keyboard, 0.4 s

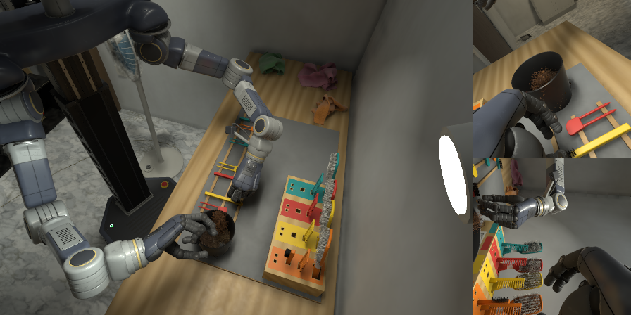R -45 598 236, 88 47 -10, 29 -35 89, 34, tips 15 22 124, 23 71 125, 6 71 125, -10 41 66, -21 39 60. L 23 754 470, -20 98 3, 31 4 95, 20, tips 15 -29 124, 23 -64 125, 6 -64 125, -10 -40 66, -21 -39 60. Base. Camera 850, 3 78 63, 100 -4 0

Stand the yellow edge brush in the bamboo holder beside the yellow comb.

L> a2 f17 w3 j2
